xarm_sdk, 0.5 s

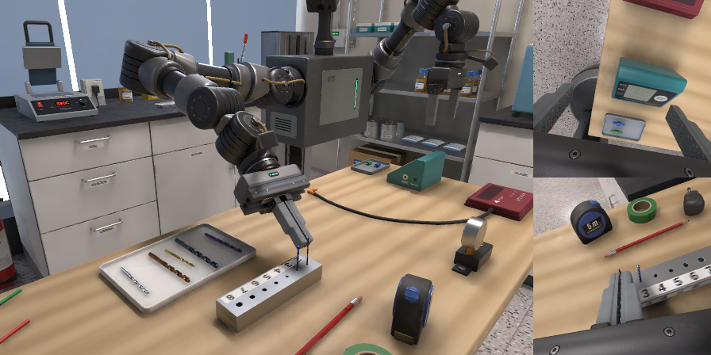R 532 -637 914, 82 -13 -56, -16 -99 0, 1. L 482 -65 1017, 0 0 -100, 0 -100 0, 110. Camera 850 -1012 1192, -68 65 -35, 69 73 1
right.set_servo_cartesian([531.8, -637.1, 914.3, -180.0, -56.1, -9.2])
right.set_gripper_position(9)
left.set_servo_cartesian([481.9, -65.2, 1017.4, -180.0, 0.0, 0.0])
left.set_gripper_position(850)

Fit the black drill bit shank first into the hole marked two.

right.set_servo_cartesian([531.6, -636.7, 912.6, -179.8, -56.1, -9.5])
right.set_gripper_position(21)
left.set_servo_cartesian([481.9, -65.1, 1017.5, -180.0, 0.0, 0.0])
